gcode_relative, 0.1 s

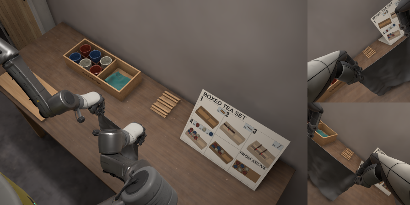R 561 -128 239, 7 -3 -100, 100 7 6, 0, tips 18 45 135, 24 55 136, 6 53 136, -11 51 132. L 558 86 239, 6 0 -100, -100 4 -6, 0, tips 18 -45 135, 27 -56 136, 6 -54 135, -11 -52 131. Base. Camera 224 -554 1300, 41 38 -83, 66 -75 -2

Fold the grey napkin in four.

T1 G91 G1 X7.3 Y0.1 Z-4.7 A-0.1 B0.5 C0.0 S0.0
T2 G91 G1 X7.6 Y-0.5 Z-5.0 A-0.1 B0.3 C0.0 S0.3
